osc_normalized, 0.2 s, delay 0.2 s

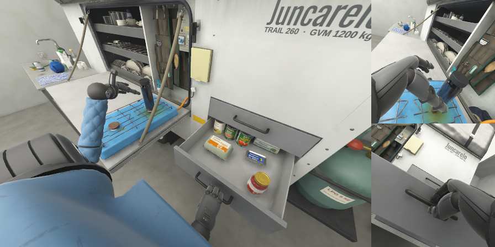R 331 93 883, 80 14 -58, 59 -3 81, 0, tips 16 38 122, 24 54 123, 6 51 123, -13 51 120. L 419 671 1128, 85 -3 -53, -4 -100 0, 96, tips 17 11 122, 29 -105 124, 6 -105 125, -18 -105 121. Head 38 42. Camera 104 54 1440, 59 46 -66, 61 -79 0

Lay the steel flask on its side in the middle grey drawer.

[0.000, 0.000, 0.000, 0.000, 0.000, 0.000, 0.99, 0.000, 0.000, 0.000, 0.000, 0.000, 0.000, 0.000, 0.000, 0.000, 0.000, 0.000, 0.000, 0.142, -0.009, -0.089, 0.002, 0.039, 0.000, -0.61, 0.001, -0.026, 0.005, 0.001, 0.029, 0.005, 0.000, 0.016, 0.000, -0.001, 0.014, 0.000, 0.000, 0.000]
